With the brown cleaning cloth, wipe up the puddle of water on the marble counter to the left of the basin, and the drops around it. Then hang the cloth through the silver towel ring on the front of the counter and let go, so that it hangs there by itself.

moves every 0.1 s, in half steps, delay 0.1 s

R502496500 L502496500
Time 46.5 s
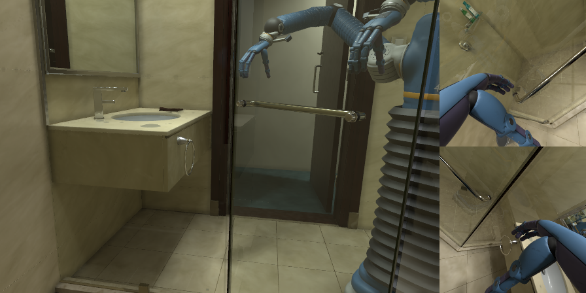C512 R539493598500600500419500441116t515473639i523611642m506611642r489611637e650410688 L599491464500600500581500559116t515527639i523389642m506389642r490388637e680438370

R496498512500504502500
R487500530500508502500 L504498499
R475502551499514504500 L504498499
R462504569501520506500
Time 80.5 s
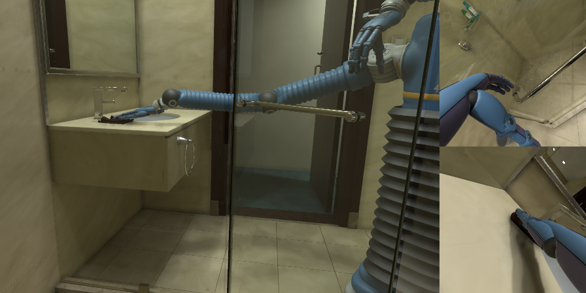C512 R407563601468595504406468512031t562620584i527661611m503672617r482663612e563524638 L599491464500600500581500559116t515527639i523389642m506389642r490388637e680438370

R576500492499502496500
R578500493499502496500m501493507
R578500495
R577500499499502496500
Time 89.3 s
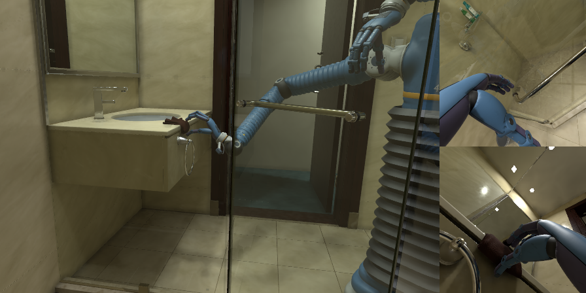C512 R462554608401503516497400501056t515506644i523576643m507577642r490578637e586508674 L599491464500600500581500559116t515527639i523389642m506389642r490388637e680438370

R491496503
hold
hold
hold
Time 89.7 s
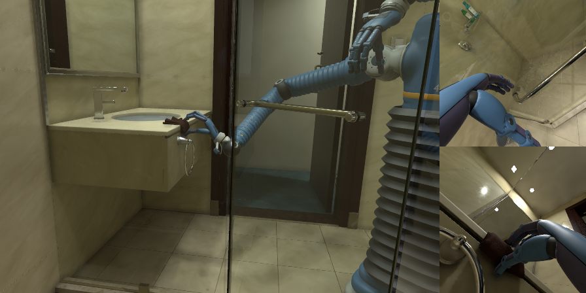C512 R460555609401503516497400501056t515506644i523576643m507577642r490578637e586508674 L599491464500600500581500559116t515527639i523389642m506389642r490388637e680438370

hold
R502490498
R502484498
R508480499502500502500
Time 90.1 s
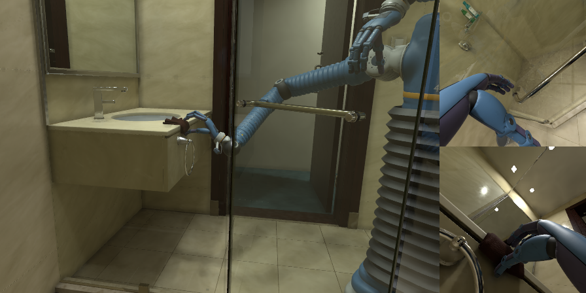C512 R460554609401503516497400501056t515506644i523576643m507577642r490578637e586508674 L599491464500600500581500559116t515527639i523389642m506389642r490388637e680438370

R514482498501500504500
R516484499501500504500
R517484497501500504500
R517482497501500504500
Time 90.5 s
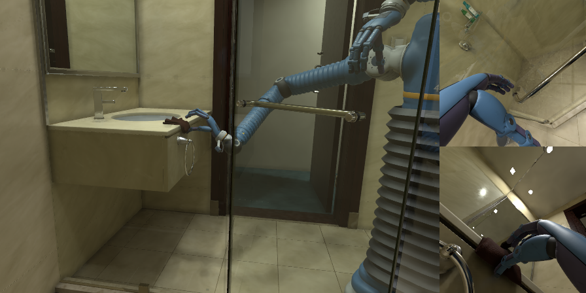C512 R463551608401501516499400500056t515506644i523576643m507577642r490578637e586505675 L599491464500600500581500559116t515527639i523389642m506389642r490388637e680438370

R517480497501500506500
R514478498501500506500
R512478500501500506500
R508478499501500506500
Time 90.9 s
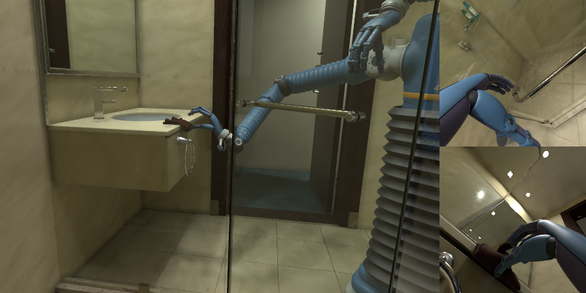C512 R466548608401497516503400499056t515506644i523576643m507577642r490578637e586504675 L599491464500600500581500559116t515527639i523389642m506389642r490388637e680438370

R504478499501500506500
R502480498499500506500
R502482500499500504500
R502488500
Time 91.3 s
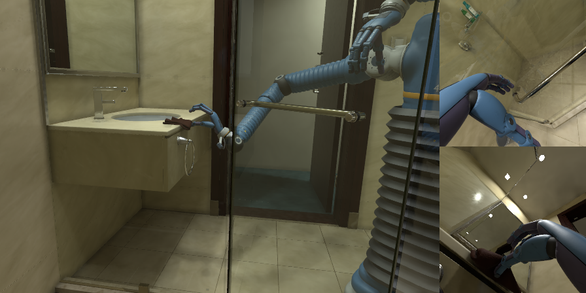C512 R466544608401493516507400499056t515506644i523576643m507577642r490578637e586503675 L599491464500600500581500559116t515527639i523389642m506389642r490388637e680438370

hold
hold
R502498500t500501500i500497500m499498500r500498500
R502500500t500504501i500494500m499495500r500495500
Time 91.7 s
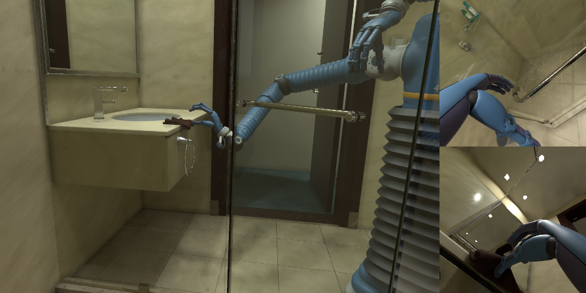C512 R466543608401493516507400499056t515506644i523576643m506577642r490578637e586502676 L599491464500600500581500559116t515527639i523389642m506389642r490388637e680438370

R502502498i500494500m500495500
R502502498t500504500i500494500m500495500r500495500
R502502500t500503500i500494500m500495500r500495500
R500500500t500503500i500494500m500495500r500495500
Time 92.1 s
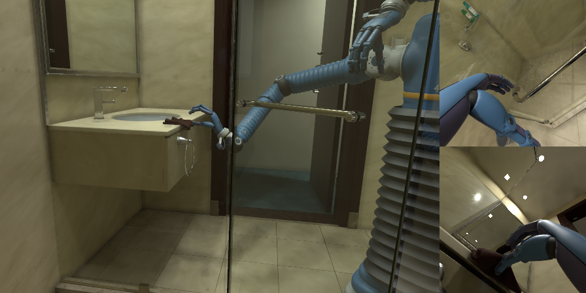C512 R466545608401493516507400499045t515510644i523569643m506571642r490572637e586504675 L599491464500600500581500559116t515527639i523389642m506389642r490388637e680438370

R500500500t500505500i500494500m500495500r500495500
R502502500i500494500m500495500r500495500
R502502500t500504500i500494500m500495500r500495500
R502502500t500505500i500494500m500495500r500495500
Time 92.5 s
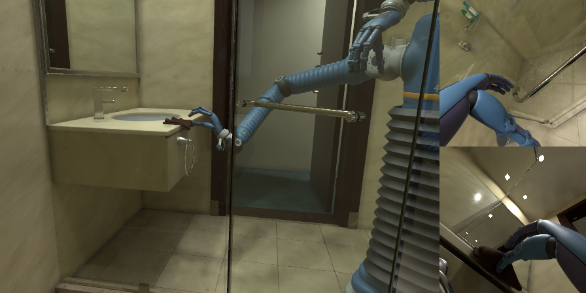C512 R466546608401493516507400499033t515515644i523561643m506565642r490565637e586505675 L599491464500600500581500559116t515527639i523389642m506389642r490388637e680438370

R502500500t500505500i500494500m500495500r500495500
R502500500t500505500i500494500m500495500r500495500
R502502500t499505500i500494500m500495500r500495500
R502502500t499505500i500494500m500495500r500495500
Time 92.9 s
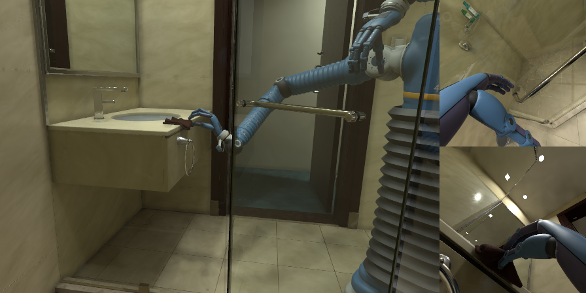C512 R465547608401493516507400499020t515521644i523553643m506558642r490559637e586506675 L599491464500600500581500559116t515527639i523389642m506389642r490388637e680438370

R502502500t500505500i500494500m500495500r500495500
R502500498t500505500i500493500m500495500r500495500
R502502498t500505500i500493499m500495500r500495500
R502502500t500505500i499494499m500495500r500495500
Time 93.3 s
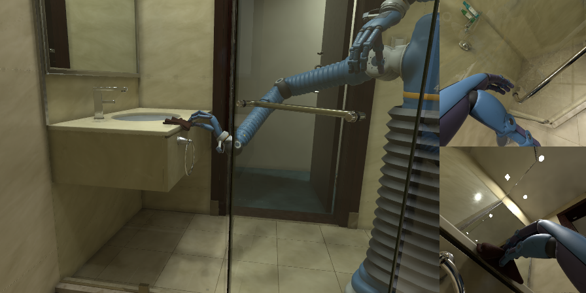C512 R465549608401493516507400499009t515526644i524546643m506552642r490553637e586507674 L599491464500600500581500559116t515527639i523389642m506389642r490388637e680438370

Rm500495500r500495500
Rt501500500m500494500r500495500
Rm500494500r500495500
Rm500494499r500495500
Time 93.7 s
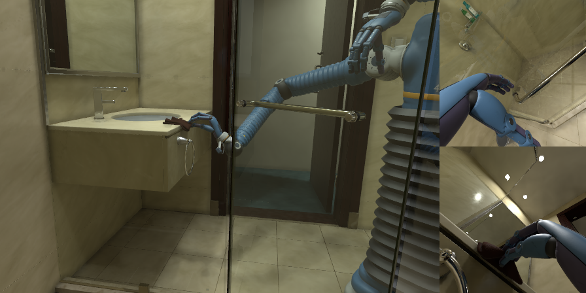C512 R465550608401493516507400499006t515524644i524545644m506546643r490546637e586508674 L599491464500600500581500559116t515527639i523389642m506389642r490388637e680438370

Rt500508500i498494497m500498498r500496500
Rt501516500i497491495m500498497
Rt501523499i496488494m500496497
Rm500495497
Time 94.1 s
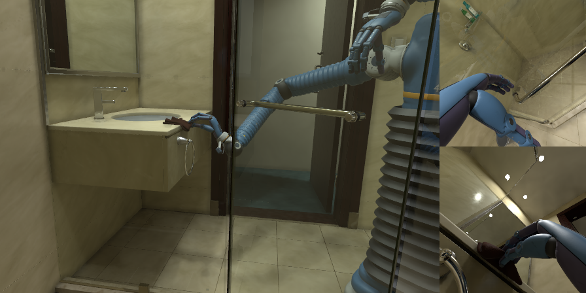C512 R465550608401493516507400499004t514525645i523544643m506545642r490542637e586508674 L599491464500600500581500559116t515527639i523389642m506389642r490388637e680438370

hold
hold
R517488497
R536480494
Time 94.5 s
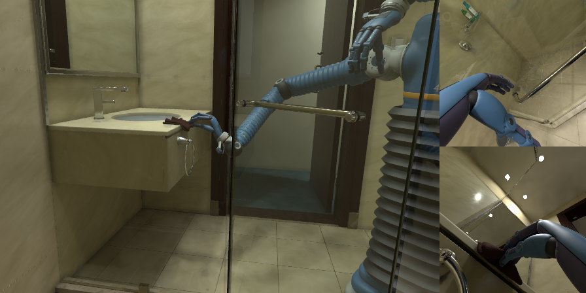C512 R466549608402493516507400499004t514526645i523545643m506545642r490542637e586507674 L599491464501600500581500559116t515527639i523389642m506389642r490388637e680438370

R556470491
R569468487
R580476481502498502500
R587490474501498504500
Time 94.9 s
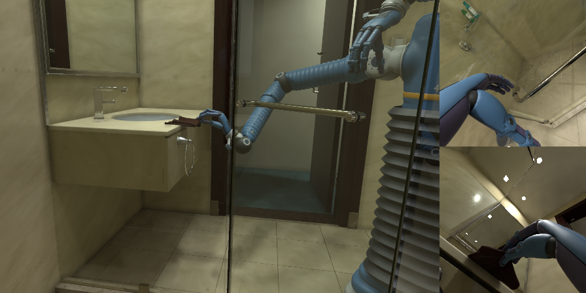C512 R480544605401493515507400498004t514526645i523545643m506545642r490542637e587497678 L599491464500600500581500559116t515527639i523389642m506389642r490388637e680438370

R586506470
R581522465499498504500
R564542458501498508500
R542560454501498508500
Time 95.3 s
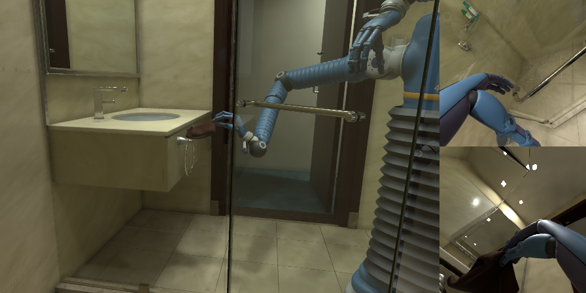C512 R495548598401490514510400499004t514526645i523545643m506545642r490542637e588498678 L599491464500600500581500559116t515527639i523389642m506389642r490388637e680438370

R520574453501498506500
R504578454501498506500
R497578455501498506500
R497572459501498506500
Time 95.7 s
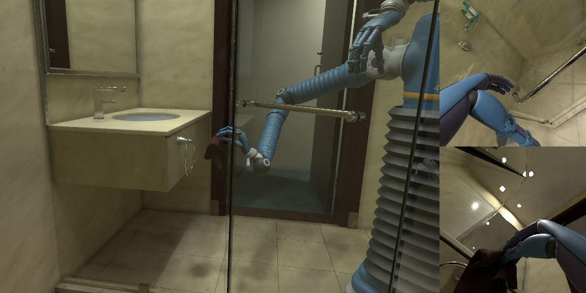C512 R498564588402485513515401498004t514526645i523545643m506545642r490542637e590520673 L599491465500600500581500559116t515527639i523389642m506389642r490388637e680438370

R489560466501498504500e503576458
R482544475e496554463
R474522488
R472504495
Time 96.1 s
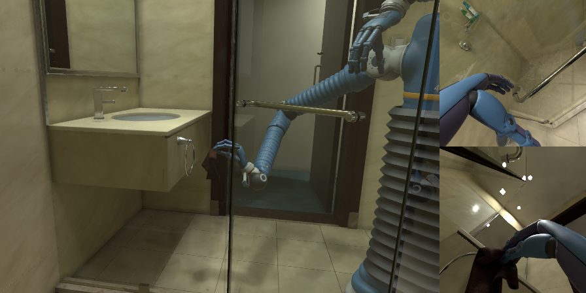C512 R494577582402482512518402498004t514526645i523545644m507545642r490542637e591538664 L599491464501600500581500559116t515527639i523389642m506389642r490388637e680439370

R484494501
R496496501
hold
hold
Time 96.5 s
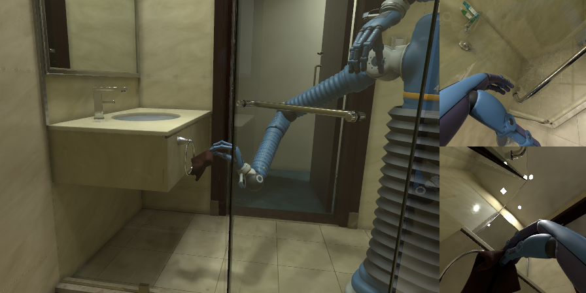C512 R492577582402483512517402498004t514526645i523545644m506545642r490542637e591538663 L599491464500600500581500559116t515527639i523389642m506389642r490388637e680438370

hold
hold
R502494500
hold
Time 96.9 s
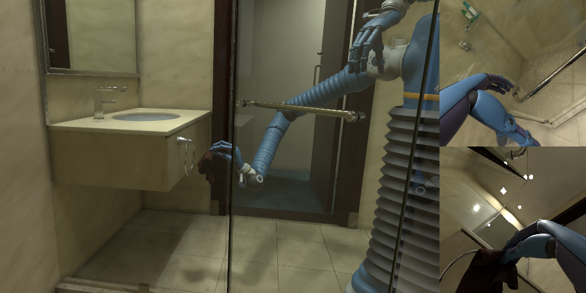C512 R492577582402483512517402498004t514526645i523545644m507545642r490542637e591538663 L599491464500600500581500559116t515527639i523389642m506389642r490388637e680439370

hold
hold
hold
hold
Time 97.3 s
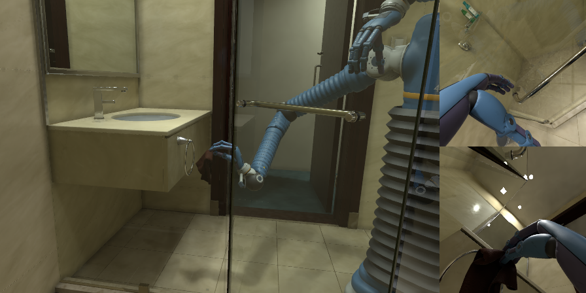C512 R492577582402483512517402498004t514526645i523545644m507545642r490542637e591538663 L599491464500600500581500559116t515527639i523389642m506389642r490388637e680439370

hold
hold
hold
hold
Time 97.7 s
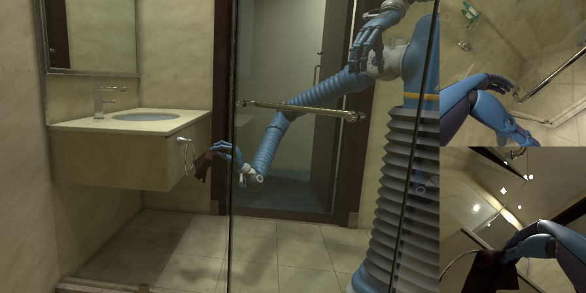C512 R492577582402483512517402498004t514526645i523545644m507545642r490542637e591538663 L599491464500600500581500559116t515527639i523389642m506389642r490388637e680439370

hold
Re505512495
R502496498e523528498
Re536542500
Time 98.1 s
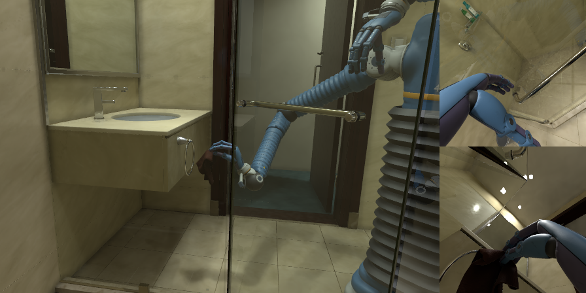C512 R492576582402483512517402498004t514526645i523545644m507545642r490542637e593540663 L599491464500600500581500559116t515527639i523389642m506389642r490388637e680438370

Re544550501
Re547552500
Re547554496
Re550554492
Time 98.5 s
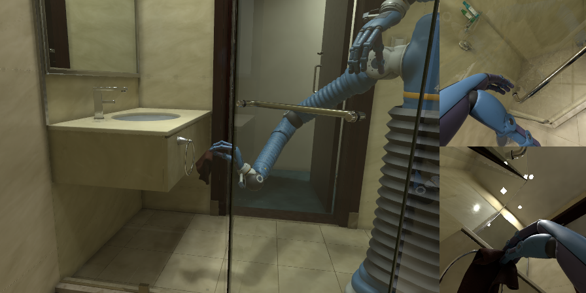C512 R492577582402483512517401498004t514526645i523545644m507545642r490542637e602550664 L599491464500600500581500559116t515527639i523389642m506389642r490388637e680438370

Re553558488
R502494500500498502500e555560485
Re556562481 L504498499
Re557560475
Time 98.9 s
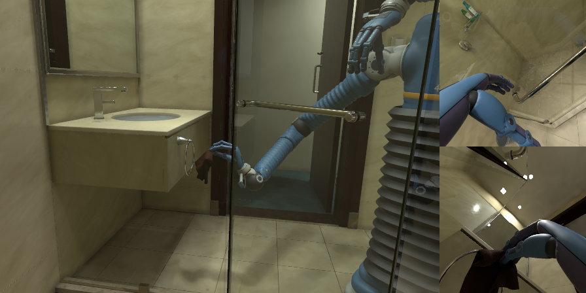C512 R492577582402482511517402498004t514526645i523545644m507545642r490542637e614561662 L599491464500600500581500559116t515527639i523389642m506389642r490388637e680439370

Re558562469
Re557562465
Re555562461
Re554558456
